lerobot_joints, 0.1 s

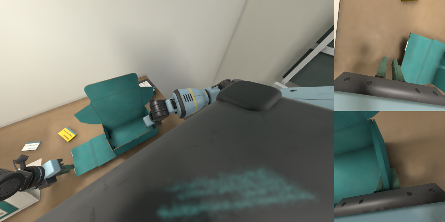R joints 69 44 -81 115 39 -75 77, 445 -168 23, 36 7 -93, -4 -100 -9, 9. L joints 60 57 -64 108 63 -63 47, 459 262 29, 23 -25 -94, -3 -97 25, 15. Torso joints 474. Base. Camera 126 -43 586, 48 -35 -80, -59 -81 0
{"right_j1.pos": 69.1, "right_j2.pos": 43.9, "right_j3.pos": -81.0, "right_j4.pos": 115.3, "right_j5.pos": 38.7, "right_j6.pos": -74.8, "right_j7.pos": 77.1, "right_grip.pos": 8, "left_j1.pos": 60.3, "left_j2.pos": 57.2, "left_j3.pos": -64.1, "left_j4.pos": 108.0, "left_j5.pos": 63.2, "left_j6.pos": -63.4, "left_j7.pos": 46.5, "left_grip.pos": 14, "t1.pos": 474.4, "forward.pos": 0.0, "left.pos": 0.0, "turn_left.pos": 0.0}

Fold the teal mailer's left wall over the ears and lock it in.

{"right_j1.pos": 68.9, "right_j2.pos": 44.1, "right_j3.pos": -81.1, "right_j4.pos": 115.5, "right_j5.pos": 38.1, "right_j6.pos": -74.5, "right_j7.pos": 77.3, "right_grip.pos": 4, "left_j1.pos": 61.5, "left_j2.pos": 56.7, "left_j3.pos": -65.6, "left_j4.pos": 108.4, "left_j5.pos": 63.6, "left_j6.pos": -62.6, "left_j7.pos": 47.8, "left_grip.pos": 14, "t1.pos": 473.9, "forward.pos": 0.1, "left.pos": -0.1, "turn_left.pos": 0.0}
